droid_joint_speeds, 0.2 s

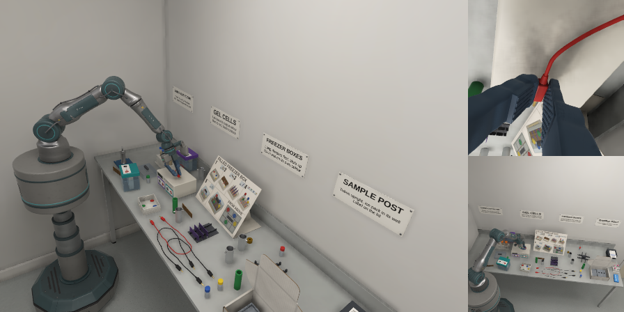R joints 23 51 93 -37 21 94, 631 -314 989, 21 -32 -92, 98 13 18, 11. Torso joints 348. Base. Camera -54 -1713 1920, 55 70 -45, 81 -58 8

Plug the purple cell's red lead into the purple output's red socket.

[0.00, -0.21, 0.03, 0.26, 0.15, -0.27, 1.00, 0.000, 0.000, 0.000, 0.00]
